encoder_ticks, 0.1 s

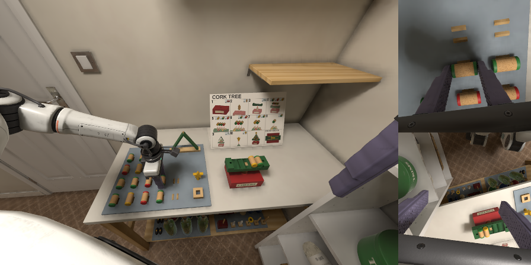R joints 136 51 -95 118 -50 102 -109, 310 -200 384, 0 0 -100, 0 100 0, 128. L joints 97 60 -125 116 -100 63 -8, 378 290 27, 0 0 -100, -91 -42 0, 47. Torso joints 371. Base. Head 20 41. Camera 149 29 569, 71 26 -66, 35 -94 0
3592,2626,962,3394,1480,3212,803,128,3154,2731,627,3369,910,2766,1962,47,371,0,0,2048,2279,2514

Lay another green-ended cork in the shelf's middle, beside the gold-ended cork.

3592,2626,962,3394,1481,3212,803,128,3154,2731,627,3369,910,2766,1962,31,371,0,0,2048,2279,2514
